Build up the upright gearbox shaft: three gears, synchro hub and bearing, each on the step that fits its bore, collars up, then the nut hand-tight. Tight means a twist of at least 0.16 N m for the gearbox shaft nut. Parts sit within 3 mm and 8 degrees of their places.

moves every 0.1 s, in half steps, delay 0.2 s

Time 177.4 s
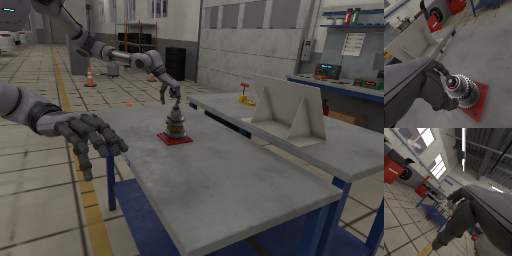C520 R469558350559570460563429468096t515488623i526605624m505606625r484606622l460602603e343555377 L485576540500600497401501514033t515487624i523421625m505457574r489460566l473463559e380519557

L502498499501386502500t500495500i500505500m500500499r500500499l500500499
L502500499501392504500t500499500i500500501m500499500r500501500l500499500
L505504497501416502500t500497500i500502500r500501500l500499500
L511508497504442501500i500498500m500500501r500500501l500500501
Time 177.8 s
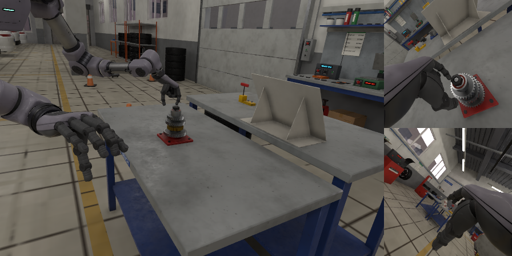C520 R469558350559570460563429468096t515488623i526605624m505606625r484606622l460602603e343555377 L484576540501600496416499445032t515486624i523423625m505457574r489460566l473463559e384539537

L513510497505458503500
L515510498503460503500
L517510496504460501500
L517512498504460501500
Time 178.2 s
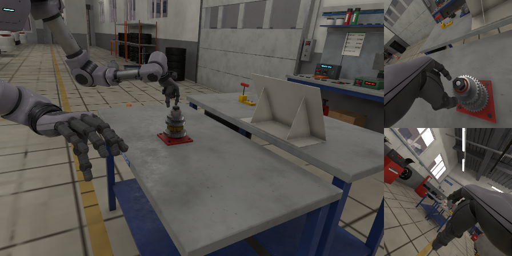C520 R469558350559570460563429468096t515488623i526605624m505606625r484606622l460602603e343555377 L486577540501600497457498410028t515483624i523425626m505456574r489460566l473462560e395545520

L515512498504460501500
L513508497502464501500
L509504498502478501500
hold
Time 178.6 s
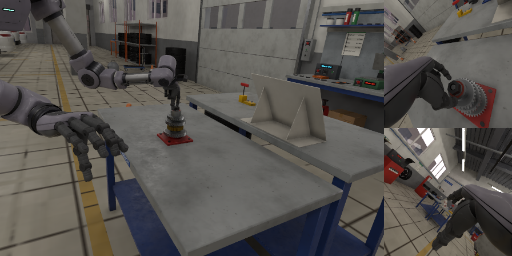C520 R469558350559570460563429468096t515488623i526605624m505606625r484606622l460602603e343555377 L489579539501600499485500401028t515483624i523424626m505457575r489460566l473462560e405544511

hold
hold
hold
hold
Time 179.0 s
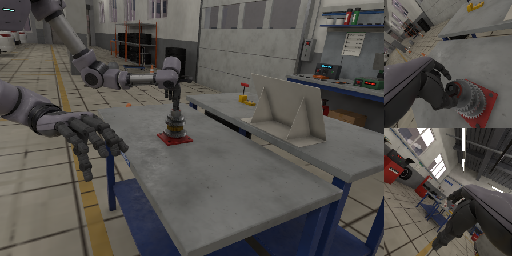C520 R469558350559570460563429468096t515488623i526605624m505606625r484606622l460602603e343555377 L491580539500600501498501400028t515483624i523424626m505457575r489460566l473462560e409543508

L500502500
L501504498
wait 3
Lt500496500i500503500
L500500500500502500500t500495500i499505500
L500500500500504500500t500495500
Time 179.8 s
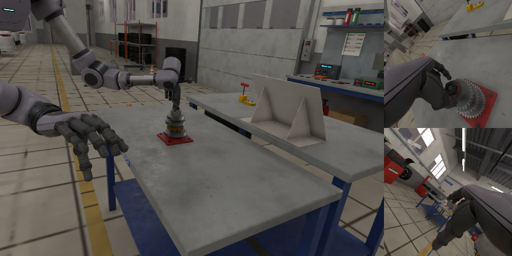C520 R469558350559570460563429468096t515488623i526605624m505606625r484606622l460602603e343555377 L491581539500600501498501400028t515483624i523424626m505457575r489460566l473462560e409543508

L499500502500504500500t500496500i499505500
L499500502500504500500t500496500i499505500
L500500500500504500500t500496500i499505500
L500500500500504500500t500501500i499505500
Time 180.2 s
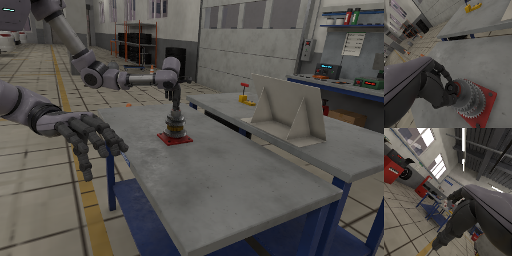C520 R469558350559570460563429468096t515488623i526605624m505606625r484606622l460602603e343555377 L491581539500600501496501400021t515478624i523429626m505457575r489460566l473462560e408544508

Lt500501500i499505500
L499500502500502500500i499505500
L500500500500506500500t500498500i500501500
L500500500500528500500t501490498i500508497m500500498r500500498l500500499
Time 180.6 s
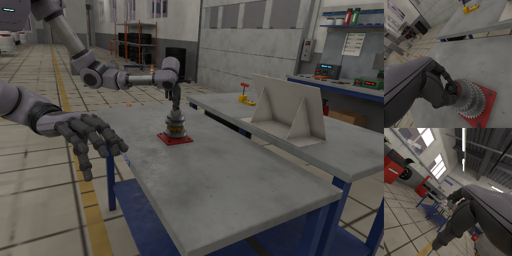C520 R469558350559570460563429468096t515488623i526605624m505606625r484606622l460602603e343555377 L491581539500600501494501400018t515478625i522435626m505457575r489460566l473462560e408544508

L500500500499554502500t502483496i499515494m500500497r500500497l500500497
L501500502499578502500t501479494i498520492m500500497
L503500503500594500500m500500497r500500497
L503500503498602499500t502480495m500500497r500500497l500500498
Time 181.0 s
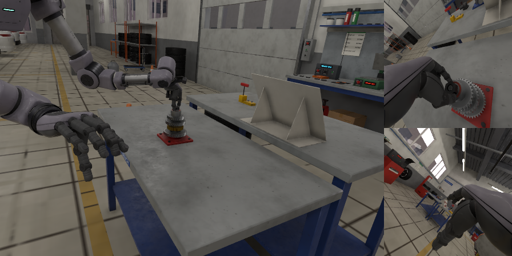C520 R469558350559570460563429468096t515488623i526605624m505606625r484606622l460602603e343555377 L491581539499600501468501405015t515476624i522436625m505456572r489460564l473462558e403545512

L503498503498604499500m500500497l500500498
L503498503498604499500m500500497r500500497l500500498
L504500501498604499500m500500497l500500498
L504500501498604499500
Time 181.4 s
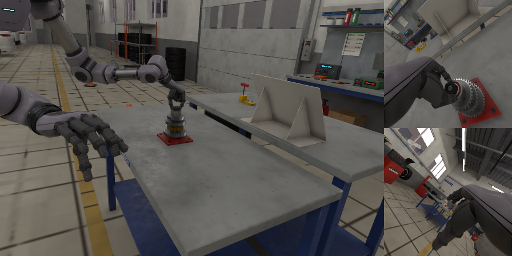C520 R469558350559570460563429468096t515488623i526605624m505606625r484606622l460602603e343555377 L492581539499600501413500451014t514476624i522437625m505456569r489460561l473462556e390542528

L502500501498604499500m500500497r500499497l500499498
L502500499498602499500
L502500499498604499500
L502500499498604499500m500499498r500499499l500499498
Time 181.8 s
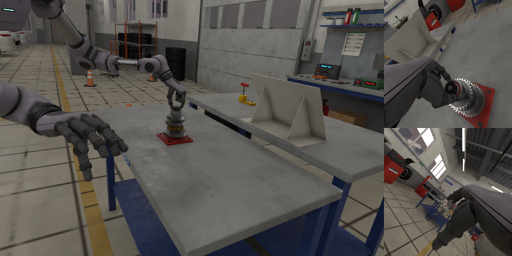C520 R469558350559570460563429468096t515488623i526605624m505606625r484606622l460602603e343555377 L492581539499600501403499523014t514476624i522437625m505456565r488459558l473462553e387530546

L502500499498602499500
L502500499500604500500
L501500498500604500500r500499499l500499499
L501500498499606502500
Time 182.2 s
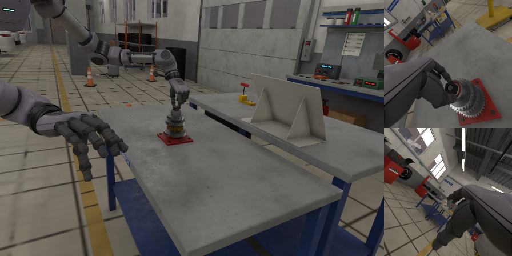C520 R469558350559570460563429468096t515488623i526605624m505606625r484606622l460602603e343555377 L493581538500600501443499582015t515476624i522437625m505455563r488458557l472461551e400524547

L501500498499598502500
L499500496499564502500
hold
hold
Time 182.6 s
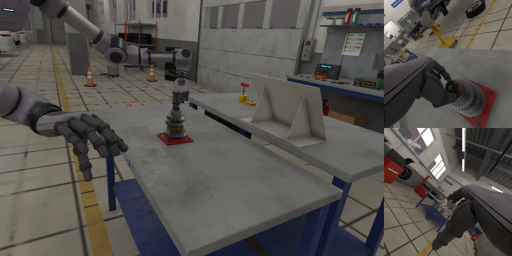C520 R469558350559570460563429468096t515488623i526605624m505606625r484606622l460602603e343555377 L492581538501600500510500599014t516475624i522436625m505455563r488457556l472460551e424520532

hold
L503498497499498502500t501486496i499515495
L502498499500494500500t501495499i500505499
L502500499500484500500t501500500i500499500
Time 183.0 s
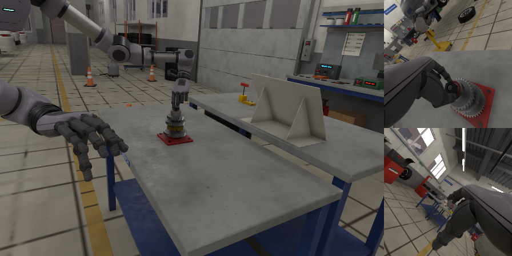C520 R469558350559570460563429468096t515488623i526605624m505606625r484606622l460602603e343555377 L492581538500600500515500599014t515475624i522436625m505455563r488457556l472460551e428518529

L502500501500472500500t501500500
L504500501500450500500t501500500i500499500
L501500502500432500500t500501500i500499500
L499500504500416500500t500502500i500497500
